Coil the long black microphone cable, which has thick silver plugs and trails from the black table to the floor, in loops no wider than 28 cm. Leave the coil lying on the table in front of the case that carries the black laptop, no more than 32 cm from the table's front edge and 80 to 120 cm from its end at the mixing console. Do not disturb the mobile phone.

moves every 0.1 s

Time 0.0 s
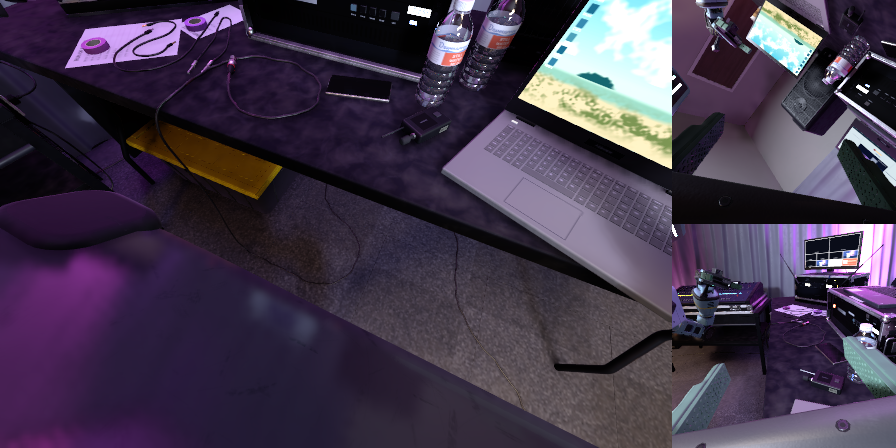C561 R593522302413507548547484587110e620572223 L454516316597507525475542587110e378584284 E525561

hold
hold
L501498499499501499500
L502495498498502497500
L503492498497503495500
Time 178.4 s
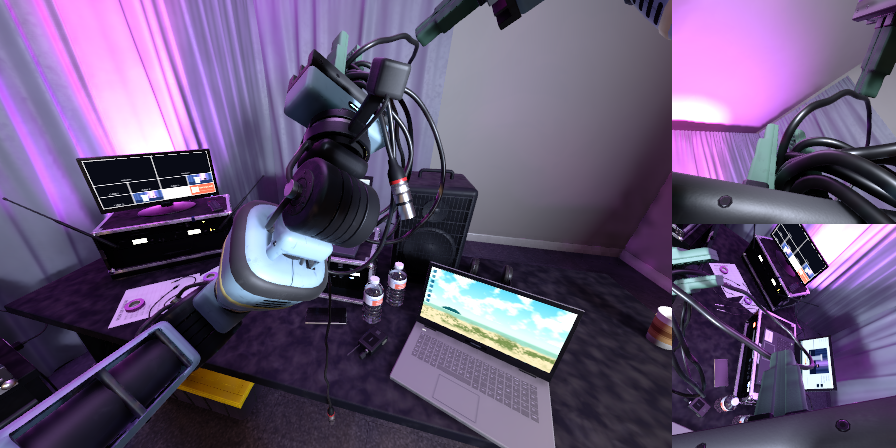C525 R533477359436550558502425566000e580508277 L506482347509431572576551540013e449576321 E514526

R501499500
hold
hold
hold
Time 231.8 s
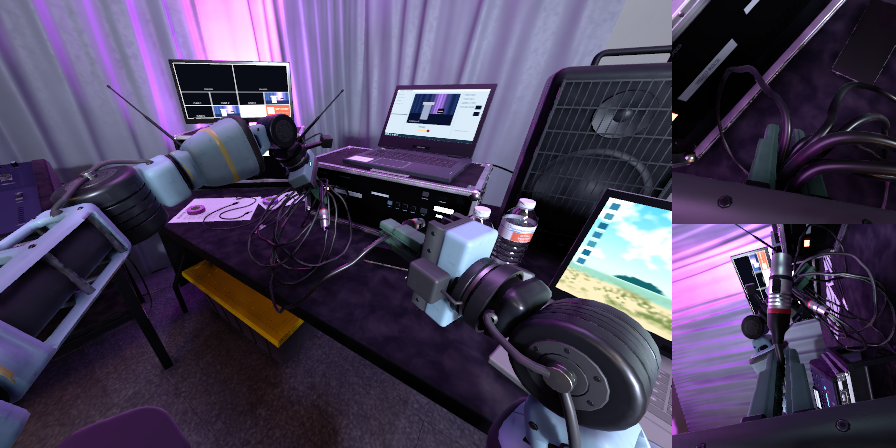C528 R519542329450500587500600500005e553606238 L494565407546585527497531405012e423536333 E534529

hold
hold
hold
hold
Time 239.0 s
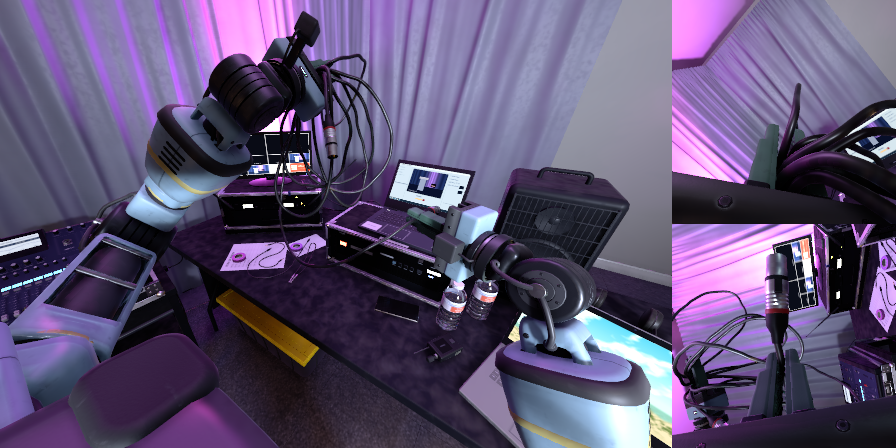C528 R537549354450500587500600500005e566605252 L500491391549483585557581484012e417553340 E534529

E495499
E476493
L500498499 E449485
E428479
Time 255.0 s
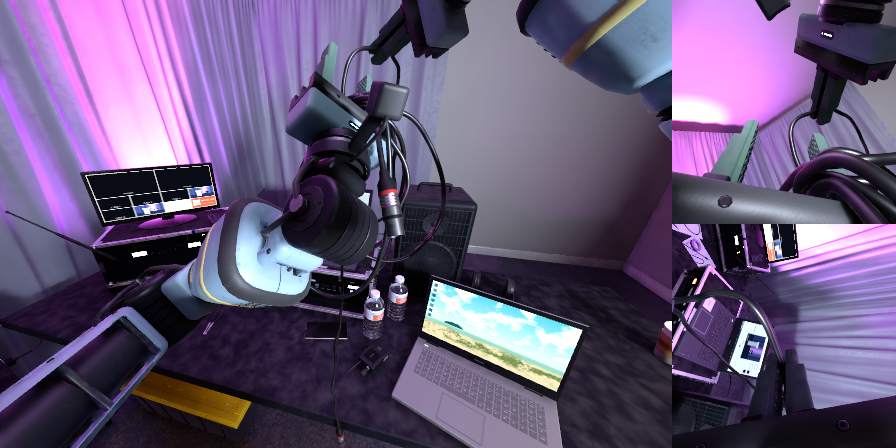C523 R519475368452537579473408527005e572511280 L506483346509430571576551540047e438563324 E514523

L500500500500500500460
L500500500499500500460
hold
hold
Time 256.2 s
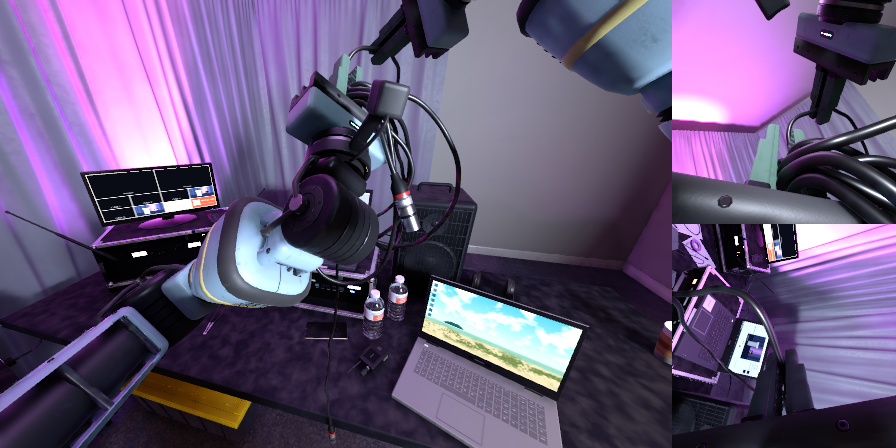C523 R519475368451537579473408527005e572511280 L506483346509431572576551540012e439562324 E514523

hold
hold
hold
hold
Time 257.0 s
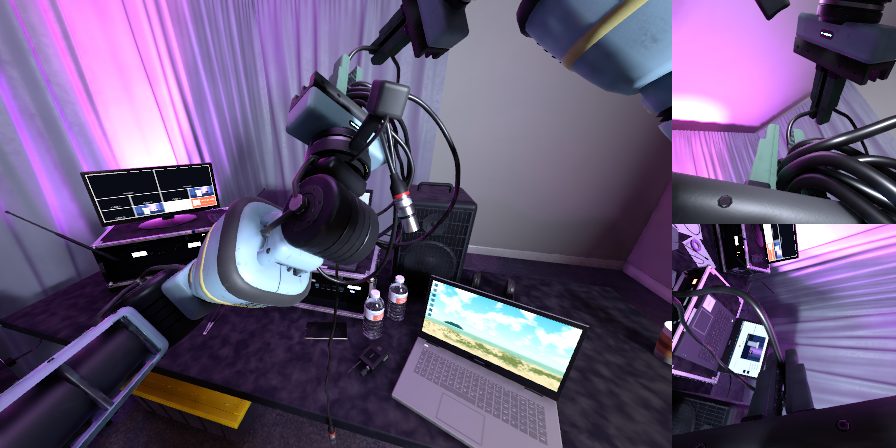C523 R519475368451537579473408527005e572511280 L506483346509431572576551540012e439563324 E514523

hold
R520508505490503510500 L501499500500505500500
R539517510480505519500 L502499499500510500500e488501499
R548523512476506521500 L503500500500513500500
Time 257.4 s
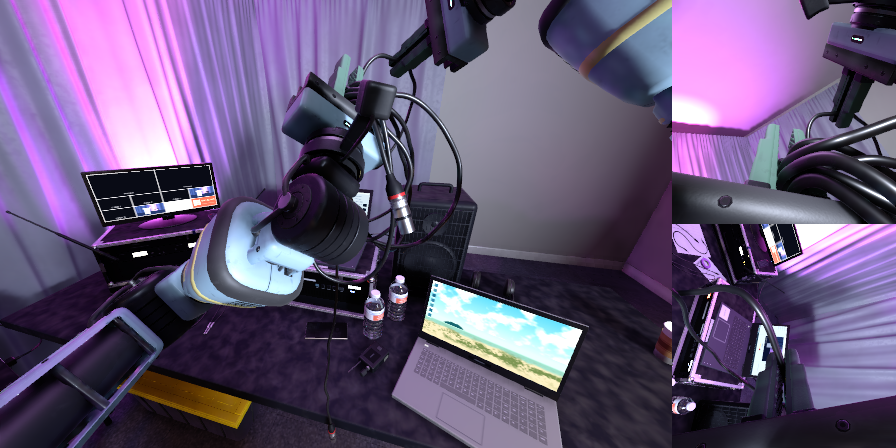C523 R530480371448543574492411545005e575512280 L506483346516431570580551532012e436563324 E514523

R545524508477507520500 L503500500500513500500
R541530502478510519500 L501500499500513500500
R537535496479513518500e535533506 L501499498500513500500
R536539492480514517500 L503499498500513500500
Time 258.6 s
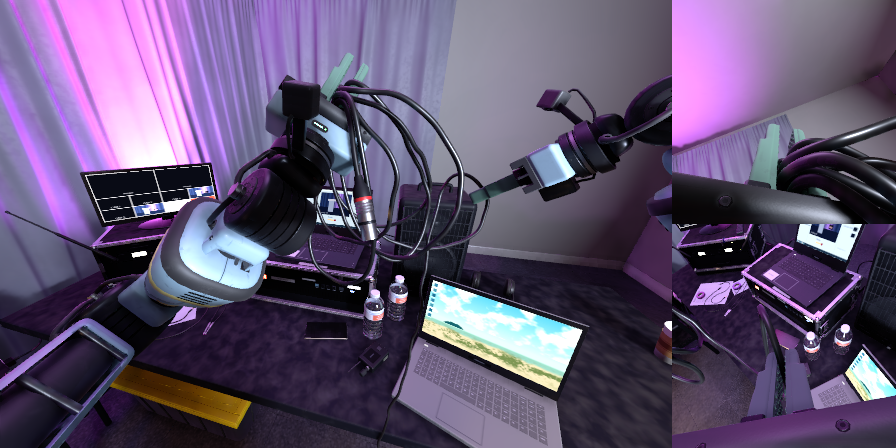C523 R564533354450562561580507559005e614552274 L508483345541431559586551500012e424567322 E514523

R499546476479519518500
R492546484480519518500
R485546491482520517500
R479547496483520517500
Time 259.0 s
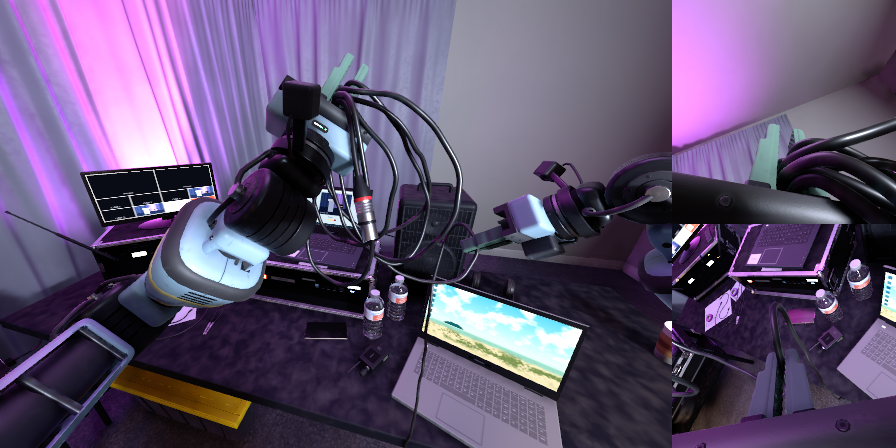C523 R560553348450565558586543527005e619567268 L508483345541431559586551500012e424566322 E514523

R476547498483520517500e493533497
R476547498483520517500
R476547498483520517500
R474544497484520519500
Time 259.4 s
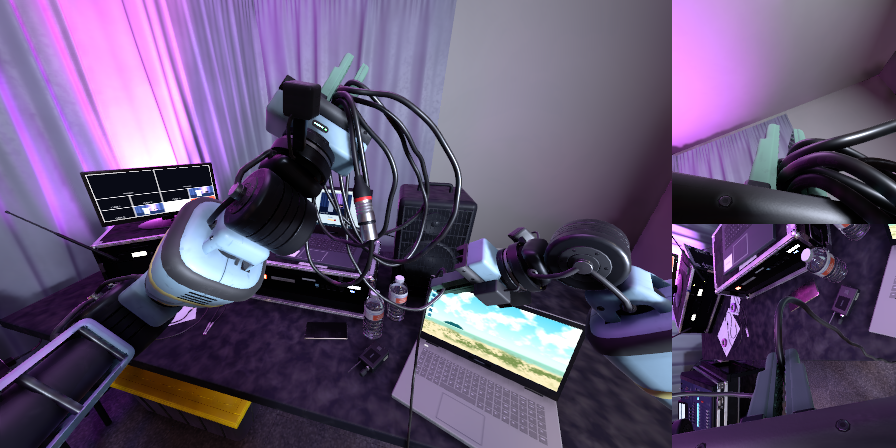C523 R549574347450566556574566488005e615581266 L508483345541431559586551500012e424566322 E514523

R471541496485521521500
R467536495486521523500
R463531495487521526500
R461529495488522528500
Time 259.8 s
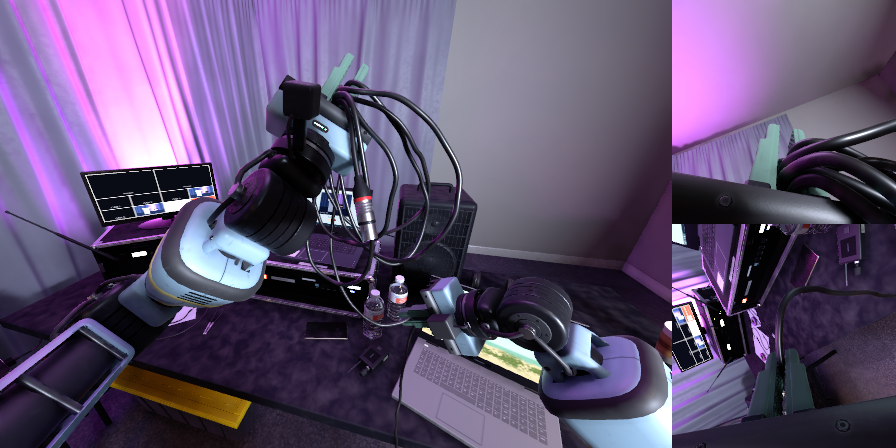C523 R534590345445558560536581454005e607597263 L508483345541431559586551500012e424566322 E514523

R462529494488522528500
R463527495488520527500
R463524496489519527500 L499500500500498500500
R462519497489515525500 L497500504499490503500
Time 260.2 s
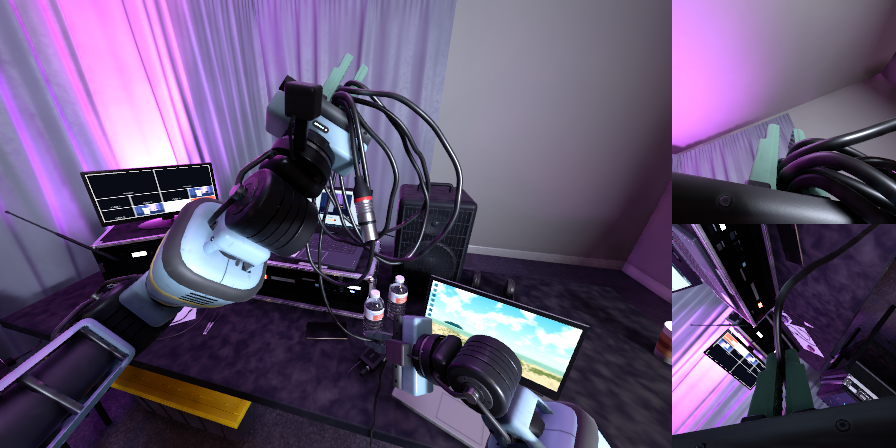C523 R517602343442546568485576436005e591616256 L508483345539431561586552503011e425566322 E514523

R462515499490511522500 L495500507499481507500
R463512500491509521500 L494499508499476508500e507479503
R463512500491508521500 L493500508498475508500
R463510500492507520500 L493499507498476507500
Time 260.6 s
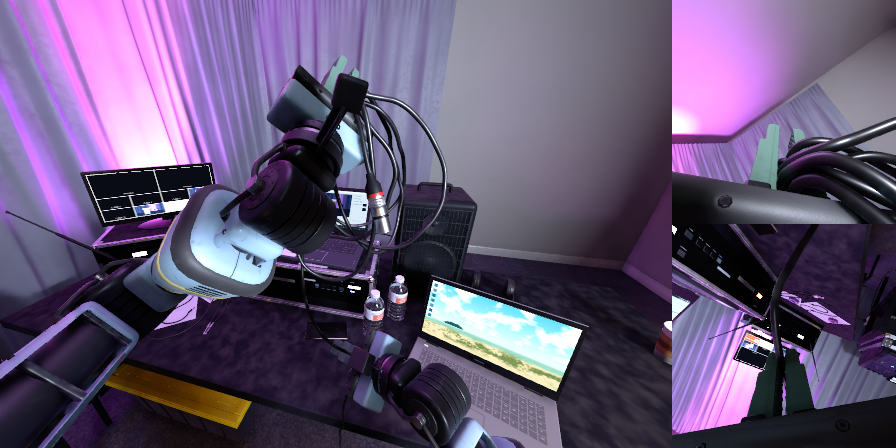C523 R500607343438536570454556431005e571626249 L505483349524436573573562530011e427559324 E514523

R466510501492507519540 L493500507498476507500
R479506501495505512540 L492499507499475508500
R496501497498502504540 L493498507499475508500e513482501
R513494485500500500540e512504491 L493499507498476508500e512482501
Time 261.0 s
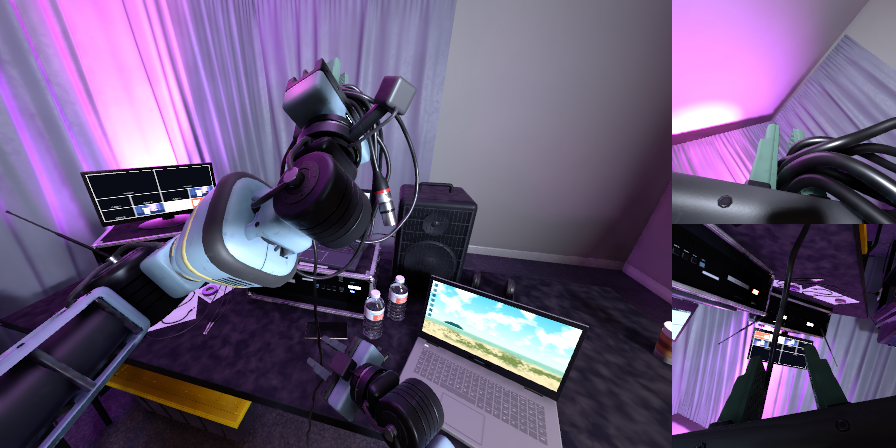C523 R493609342437531572443544431046e559629244 L501483352502440580550570552011e434553324 E514523

R525491473500500500540e522507483 L493498505498476508500e513484500
R527499468498500504537 L493499505499475508500e513486500
R523510470495501508527 L492498504499476507500e512486499
R520524473492503511500 L492499505499476508500e511487499
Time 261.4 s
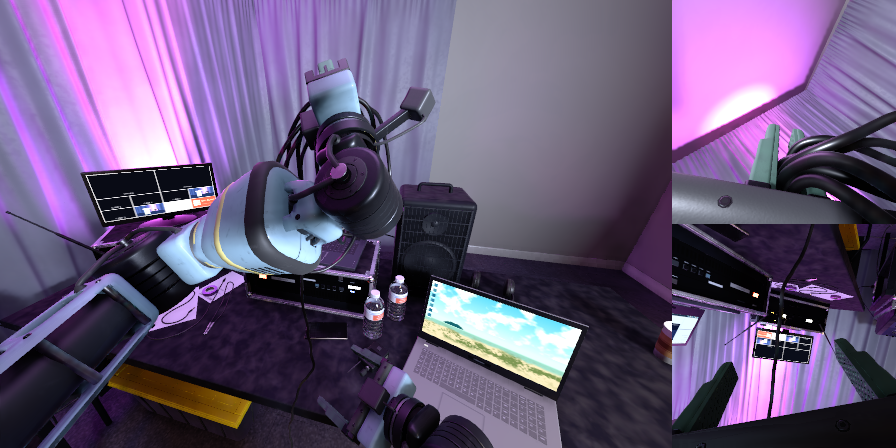C523 R504611329436529571438536430094e568634233 L498483354480440578520575563011e439547324 E514523

R518531475490503514505 L492498504499475508500
R517536475489503515500 L492499505498475508500e514497500
R516532477491504514500 L493497503499477507500e515505500
R509521486494502509500 L496499502499486505500e509505500
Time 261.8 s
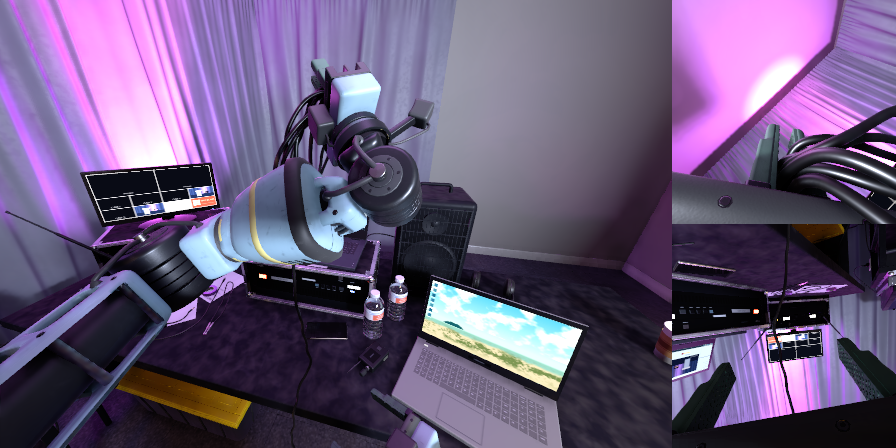C523 R511625319434526570430511430099e571636213 L494482356461439569489577563011e445545324 E514523

R503507496
R500501500500500500500
hold
hold
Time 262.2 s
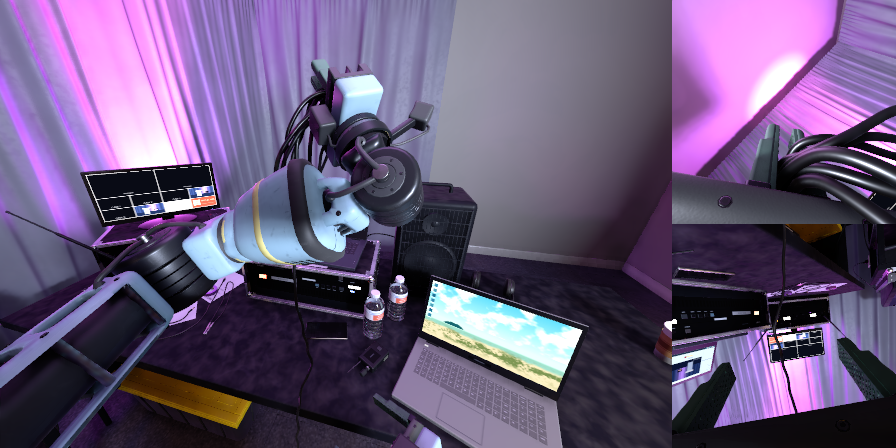C523 R512625319434525570430510430099e573636211 L494483356460439568488577562011e446545324 E514523

hold
hold
hold
hold
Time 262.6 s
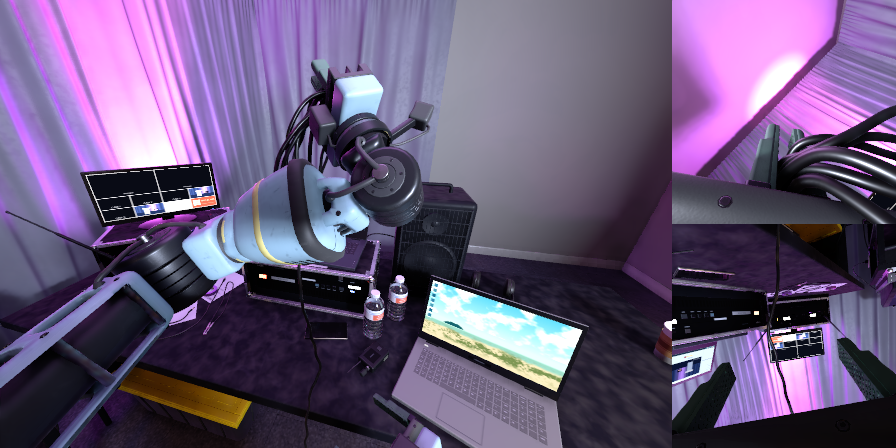C523 R511625319434525570430510430099e573636211 L494483356461439568488577562011e446545324 E514523

hold
hold
hold
hold
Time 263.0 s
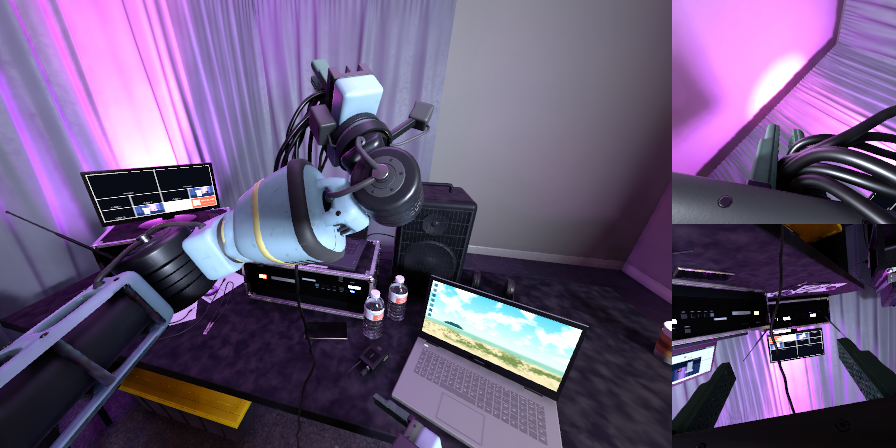C523 R511625319434525570430510430099e572636211 L494483356461439568488577562011e446545324 E514523

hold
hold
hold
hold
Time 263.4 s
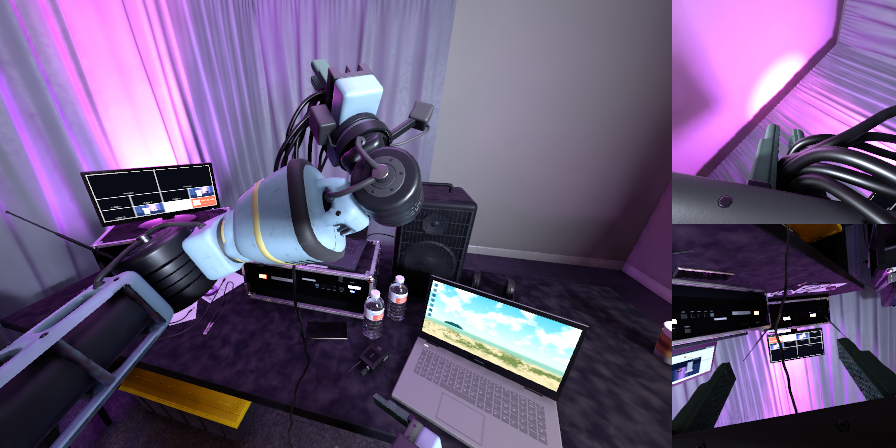C523 R511625319434525570430510430099e572636211 L494483356461439568488577562011e446545324 E514523

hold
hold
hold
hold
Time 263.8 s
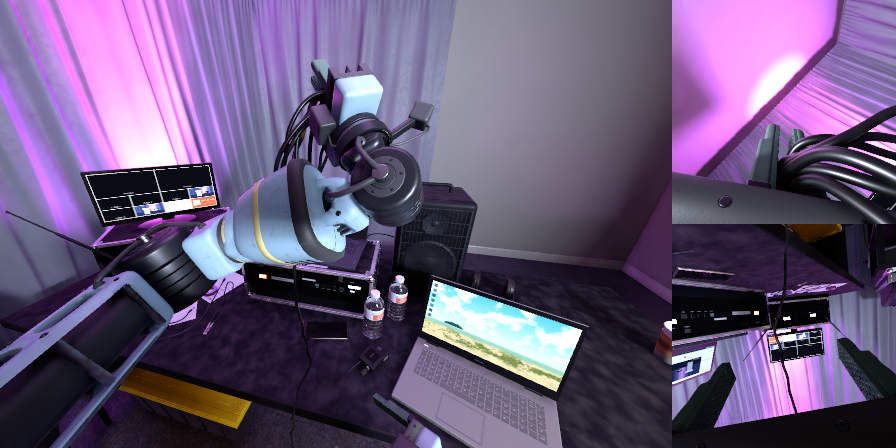C523 R511625319434525570430510430099e572636211 L494483356461439568488577562011e446545324 E514523

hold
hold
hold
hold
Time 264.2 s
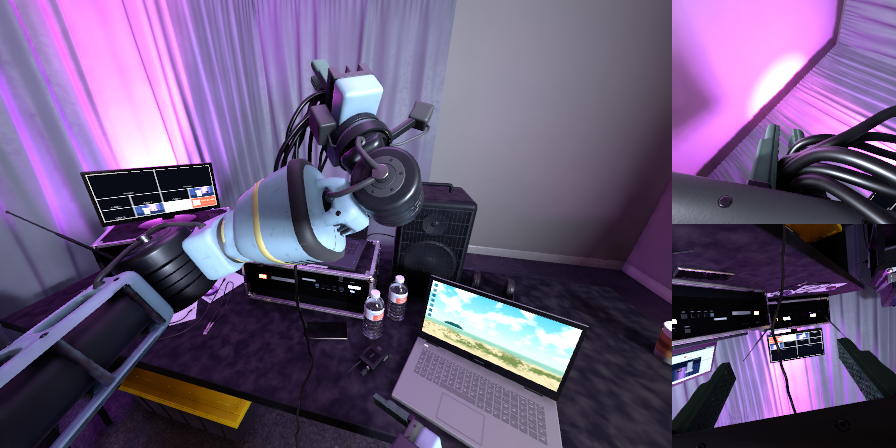C523 R511625319434525570430510430099e572636211 L494483356461439568488577562011e446545324 E514523

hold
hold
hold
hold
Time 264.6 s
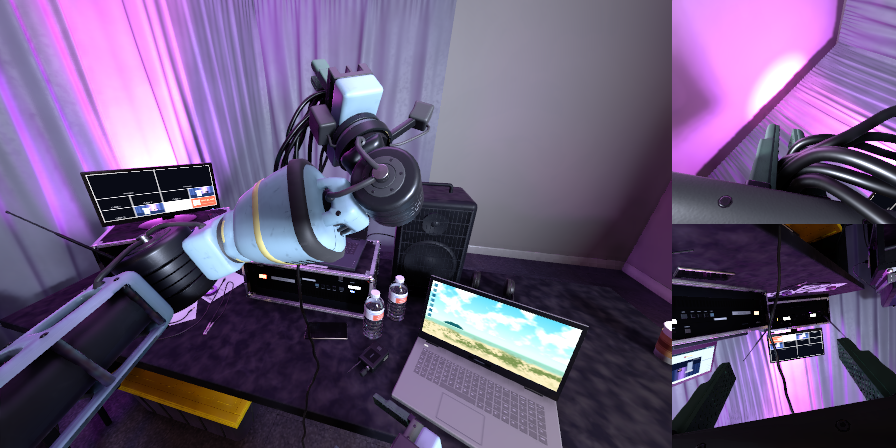C523 R511625319434525570430510430099e572636211 L494483356461439568488577562011e446545324 E514523

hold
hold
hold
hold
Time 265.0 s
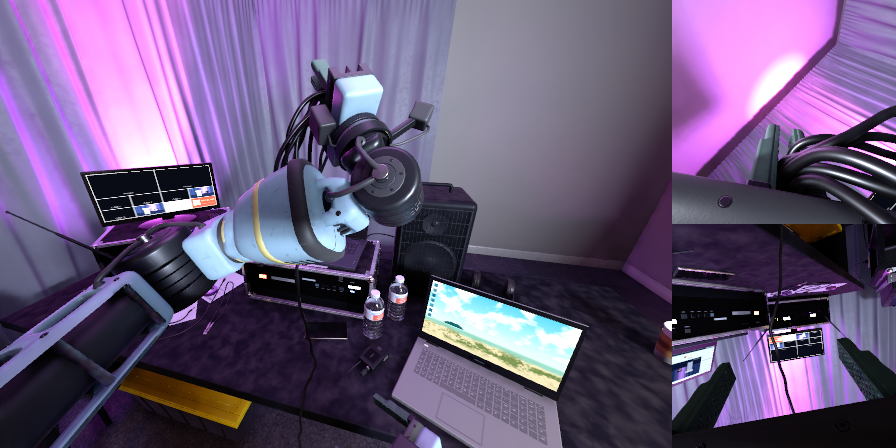C523 R511625319434525570430510430099e572636211 L494483356461439568488577562011e446545324 E514523

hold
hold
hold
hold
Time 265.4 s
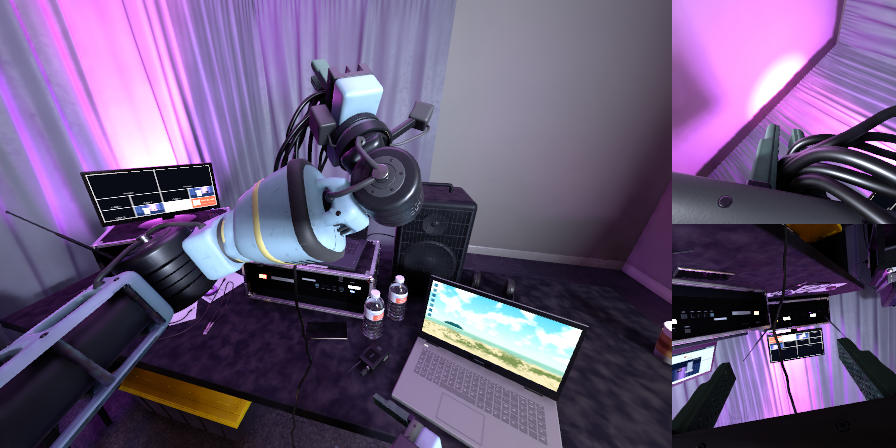C523 R511625319434525570430510430099e572636211 L494483356461439568488577562011e446545324 E514523

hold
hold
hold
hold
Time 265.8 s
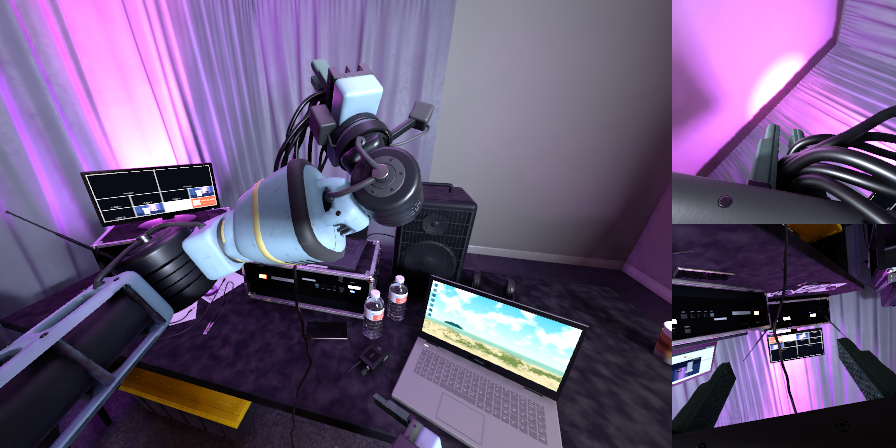C523 R511625319434525570430510430099e572636211 L494483356461439568488577562011e446545324 E514523

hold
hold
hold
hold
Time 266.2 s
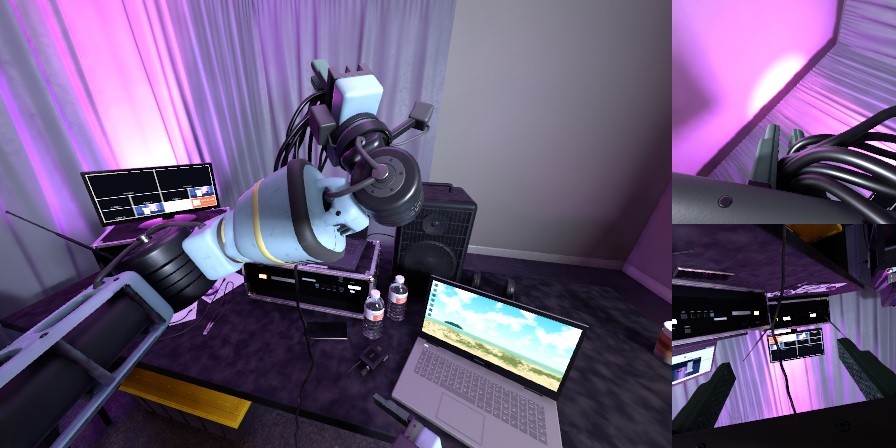C523 R511625319434525570430510430099e572636211 L494483356461439568488577562011e446545324 E514523

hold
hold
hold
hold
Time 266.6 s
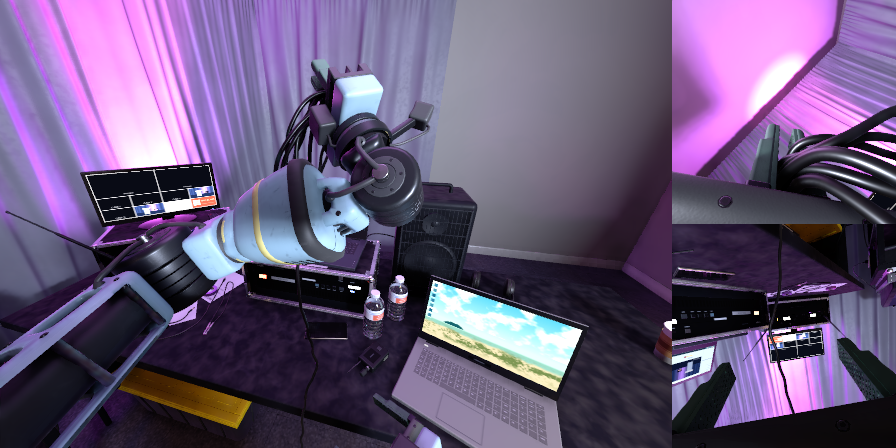C523 R511625319434525570430510430099e572636211 L494483356461439568488577562011e446545324 E514523

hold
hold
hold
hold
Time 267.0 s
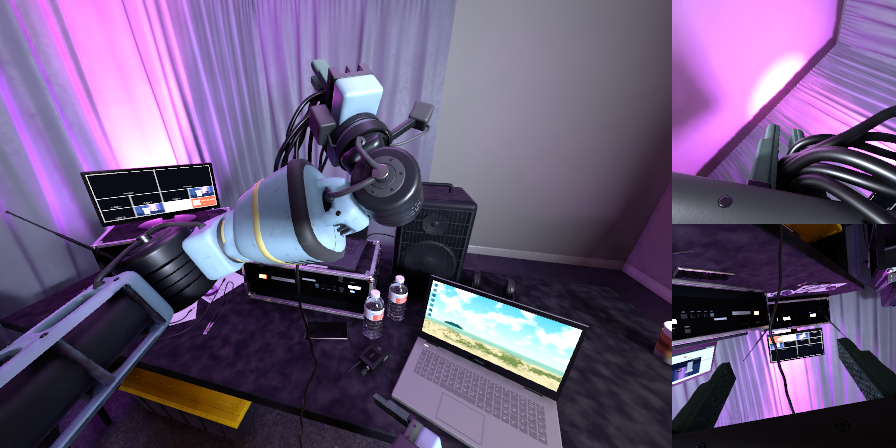C523 R511625319434525570430510430099e572636211 L494483356461439568488577562011e446545324 E514523

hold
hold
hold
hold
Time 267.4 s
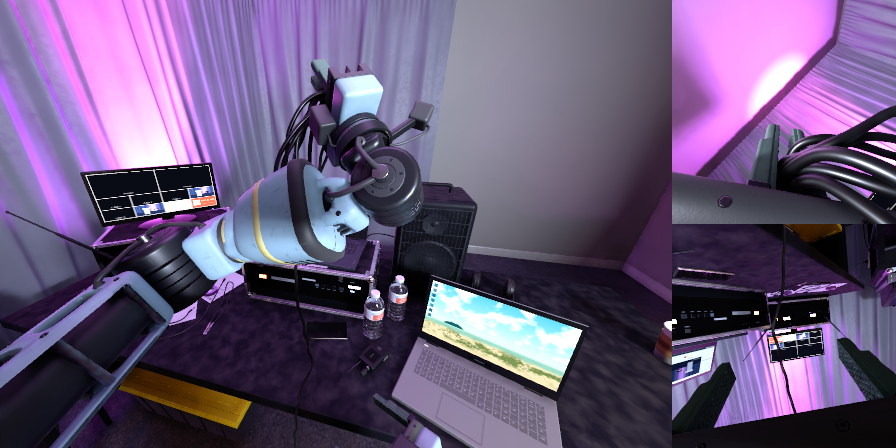C523 R511625319434525570430510430099e572636211 L494483356461439568488577562011e446545324 E514523

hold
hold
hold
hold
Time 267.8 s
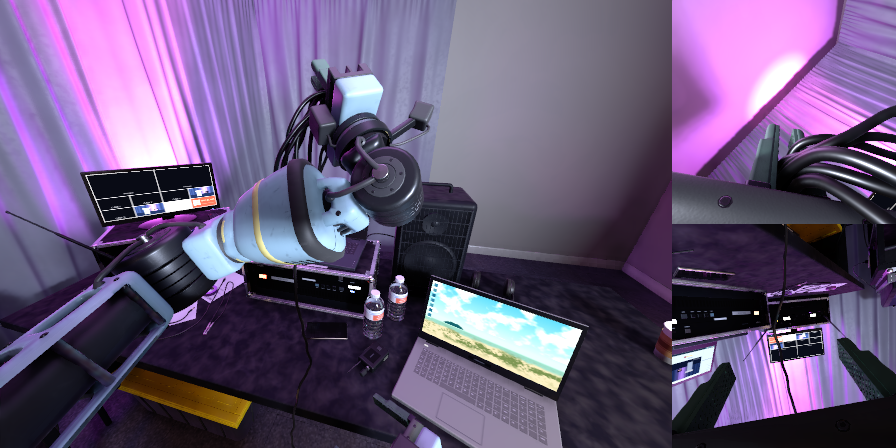C523 R511625319434525570430510430099e572636211 L494483356461439568488577562011e446545324 E514523

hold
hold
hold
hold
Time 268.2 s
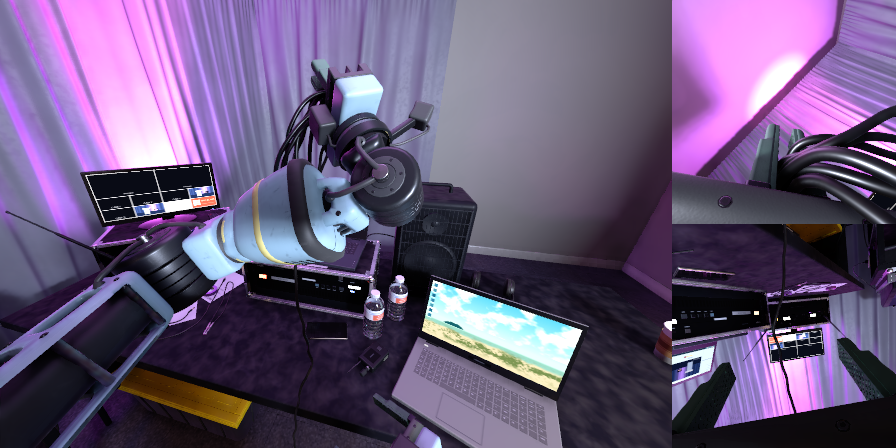C523 R511625319434525570430510430099e572636211 L494483356461439568488577562011e446545324 E514523

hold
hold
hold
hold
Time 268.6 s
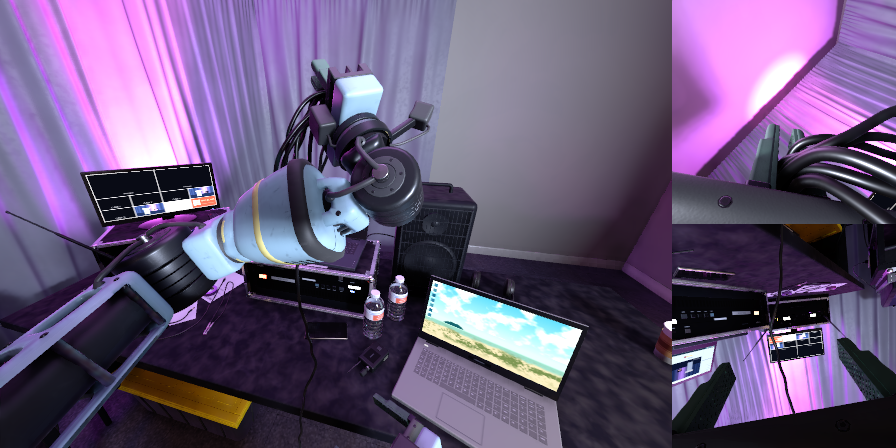C523 R511625319434525570430510430099e572636211 L494483356461439568488577562011e446545324 E514523

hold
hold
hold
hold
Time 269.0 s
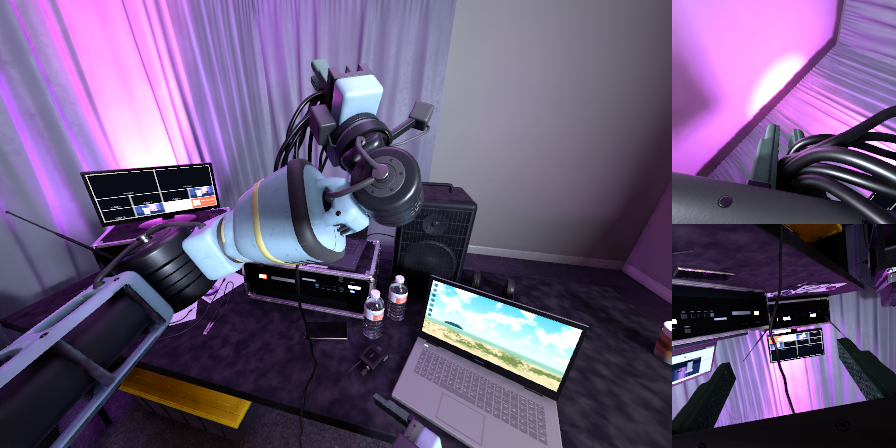C523 R511625319434525570430510430099e572636211 L494483356461439568488577562011e446545324 E514523

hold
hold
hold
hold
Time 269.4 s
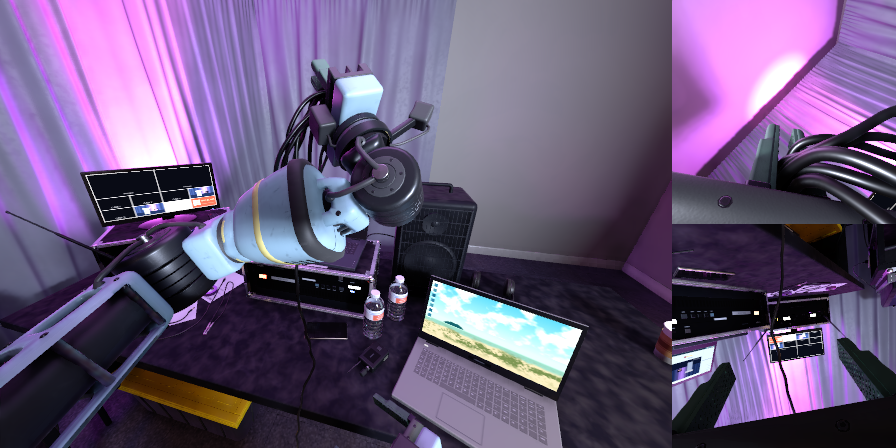C523 R511625319434525570430510430099e572636211 L494483356461439568488577562011e446545324 E514523

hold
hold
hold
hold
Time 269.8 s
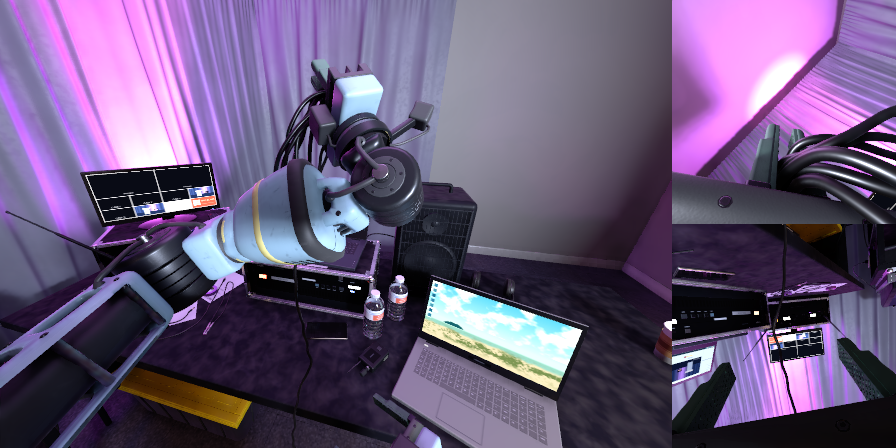C523 R511625319434525570430510430099e572636211 L494483356461439568488577562011e446545324 E514523

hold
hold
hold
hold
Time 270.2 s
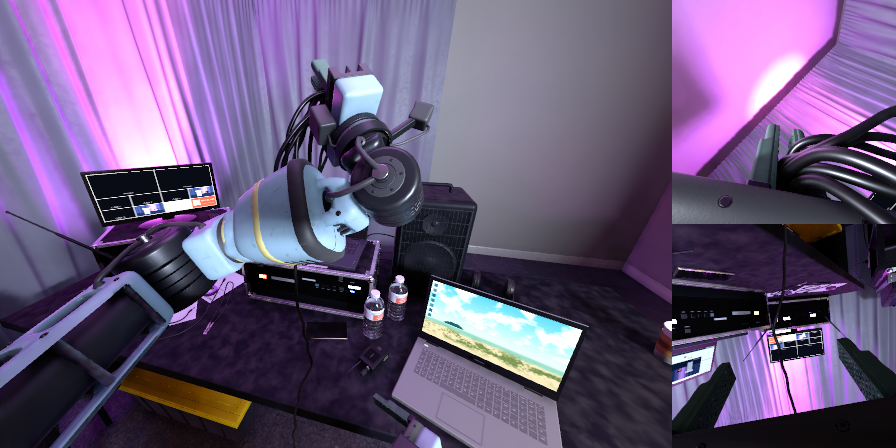C523 R511625319434525570430510430099e572636211 L494483356461439568488577562011e446545324 E514523

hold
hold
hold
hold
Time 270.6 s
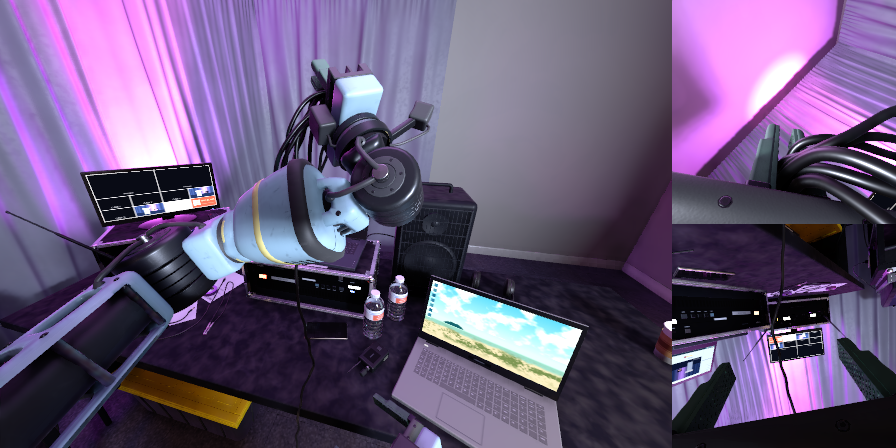C523 R511625319434525570430510430099e572636211 L494483356461439568488577562011e446545324 E514523

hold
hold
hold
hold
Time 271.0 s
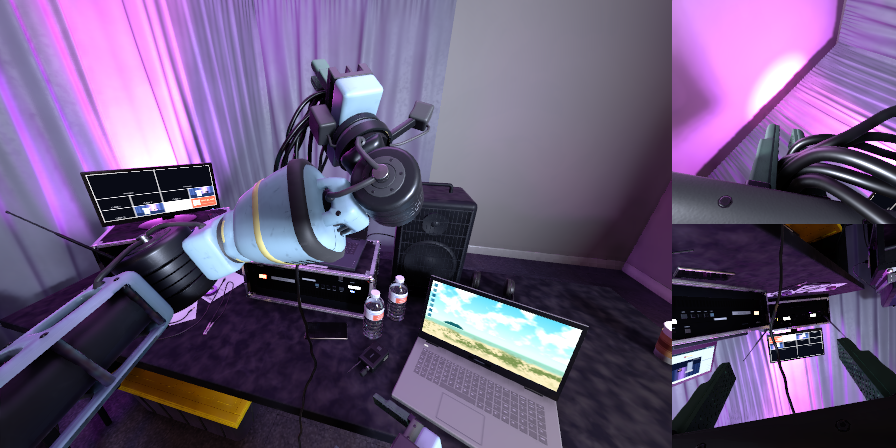C523 R511625319434525570430510430099e572636211 L494483356461439568488577562011e446545324 E514523

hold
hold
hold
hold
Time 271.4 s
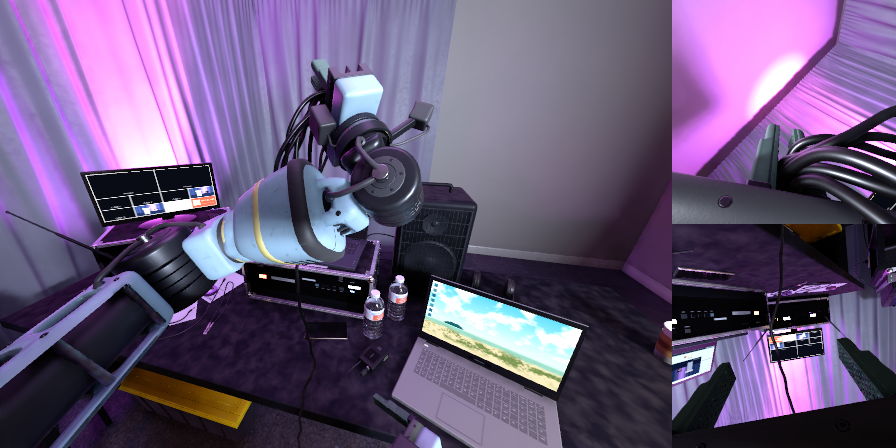C523 R511625319434525570430510430099e572636211 L494483356461439568488577562011e446545324 E514523

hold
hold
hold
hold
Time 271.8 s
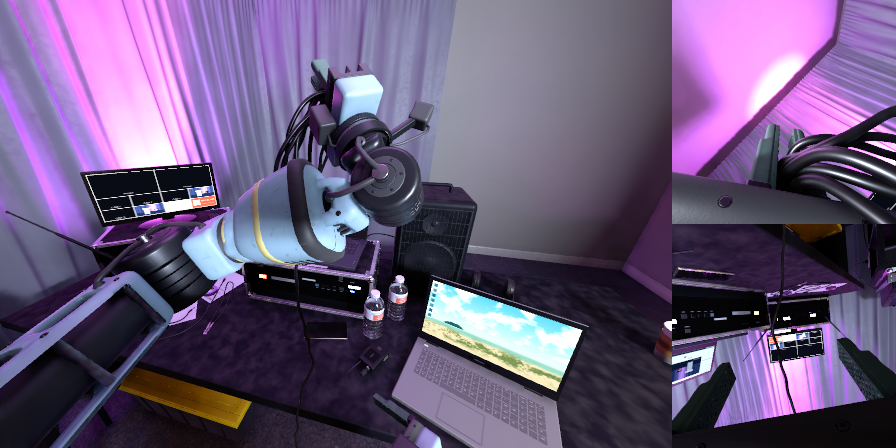C523 R511625319434525570430510430099e572636211 L494483356461439568488577562011e446545324 E514523

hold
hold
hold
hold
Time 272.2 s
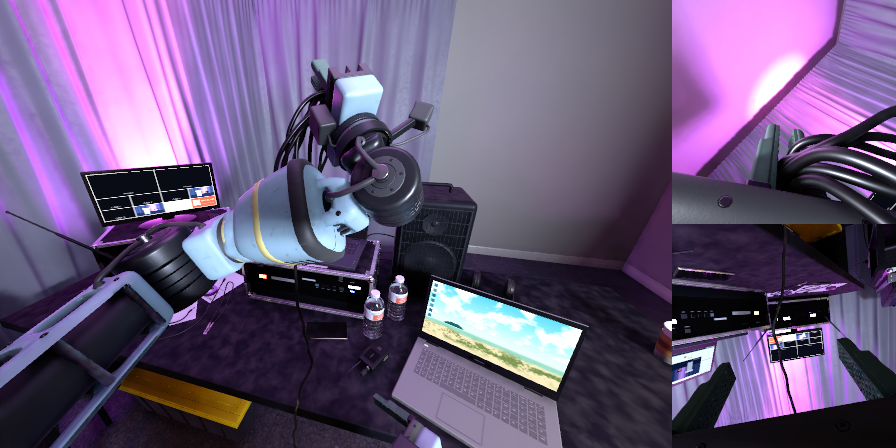C523 R511625319434525570430510430099e572636211 L494483356461439568488577562011e446545324 E514523

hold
R498499502500500500492
R488497517498501498500
R477495533497503496488
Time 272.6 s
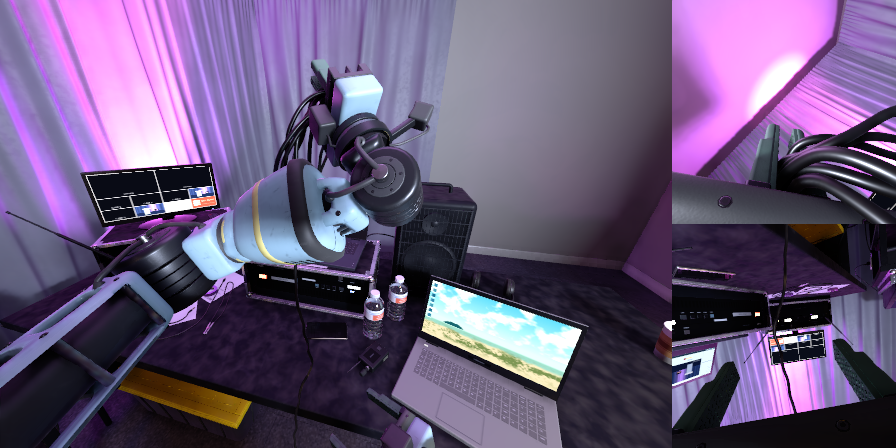C523 R508624324435528571429510430085e569637215 L494482356461439568488577562011e445545324 E514523

R472494540496504495500e463496542
R472495540496504495492e467492542
R473494539496503495500e473488543 L500499500500499501500
R473494538496503495484e482484545
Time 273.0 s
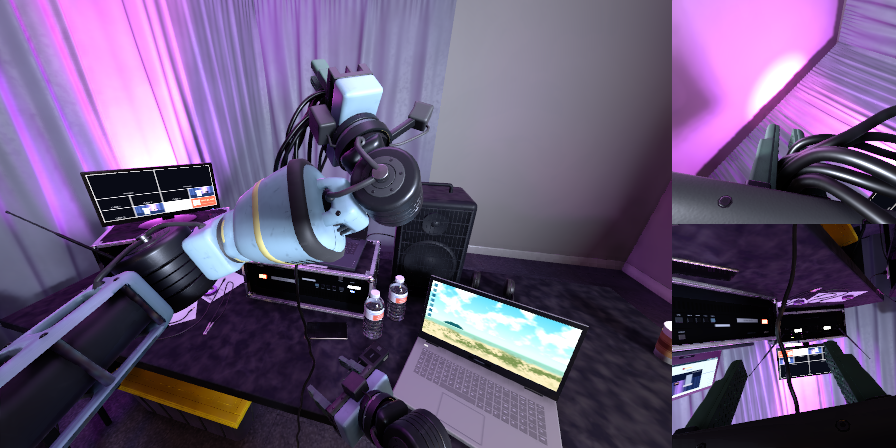C523 R495622342441537572426512433068e555633233 L494483356460438568487577562011e446545324 E514523

R475498535497503496500e494483542
R477503531498502498478e497484535
R480508527499501499500e496486528
R483510522e498487523
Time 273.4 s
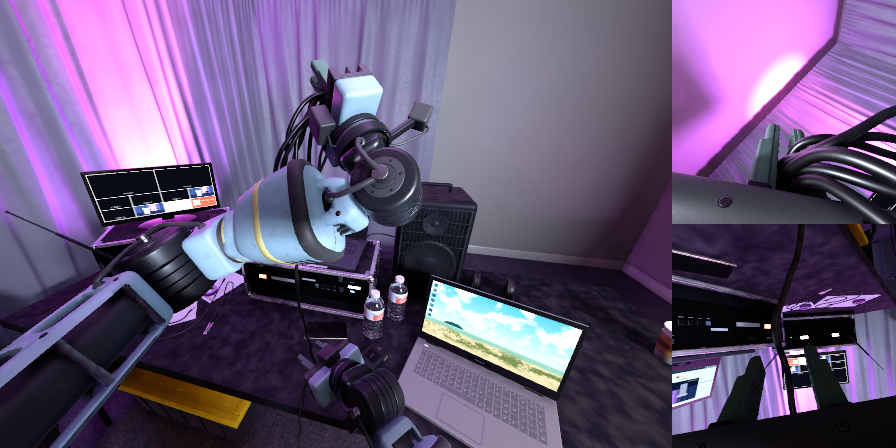C523 R486624355444541572425513435039e552626250 L494483356460439568487577562011e445545324 E514523

R491508513e501492513
Re501497504
R500501499
R500500499500500500461
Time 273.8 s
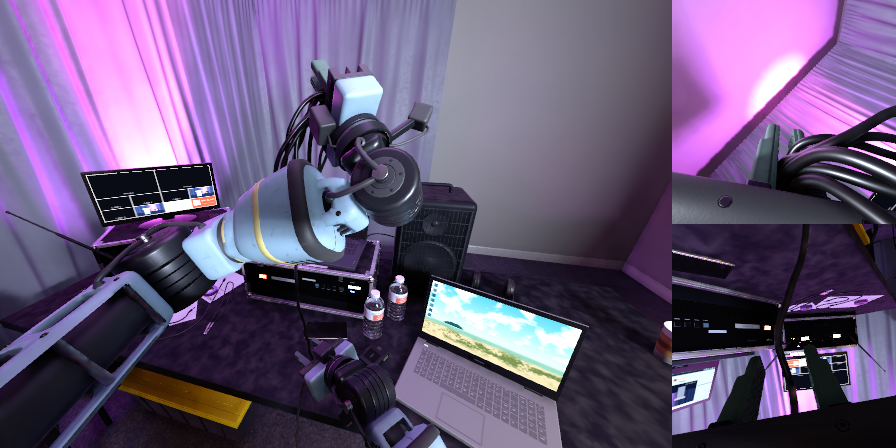C523 R484625357444540572425513435039e552624253 L494483356460438568487577562011e445545324 E514523

hold
hold
hold
hold
